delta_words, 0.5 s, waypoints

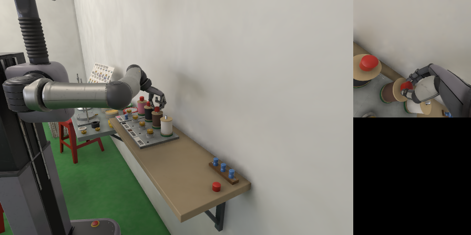R -96 346 985, 0 100 0, 97 0 26, 17, tips 14 22 104, 19 52 106, 3 53 105, -8 36 47. Base. Camera 462, 0 38 93, 100 1 0

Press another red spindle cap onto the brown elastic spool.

R right 1 up 5 near 1 tipaway 0 open 1t500498500i500502500m500502500r500500500 B500500500
